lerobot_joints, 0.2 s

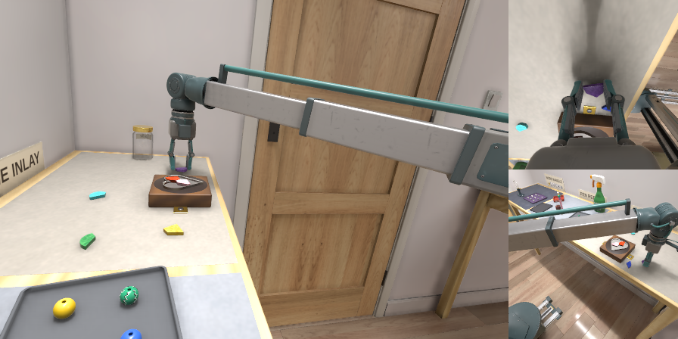R joints 56 94 257 257 0 -94 35, 585 -809 988, 0 0 -100, -100 2 0, 35. Torso joints 654. Base. Camera 751 -7 1227, -44 -85 -28, -90 43 12
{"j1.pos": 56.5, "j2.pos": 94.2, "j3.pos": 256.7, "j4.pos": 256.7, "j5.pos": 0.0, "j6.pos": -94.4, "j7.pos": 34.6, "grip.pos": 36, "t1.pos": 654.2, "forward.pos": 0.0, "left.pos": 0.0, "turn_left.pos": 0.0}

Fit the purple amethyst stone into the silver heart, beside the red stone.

{"j1.pos": 54.5, "j2.pos": 96.5, "j3.pos": 238.5, "j4.pos": 238.5, "j5.pos": 0.0, "j6.pos": -96.7, "j7.pos": 57.1, "grip.pos": 30, "t1.pos": 654.2, "forward.pos": -0.1, "left.pos": 0.0, "turn_left.pos": 0.0}
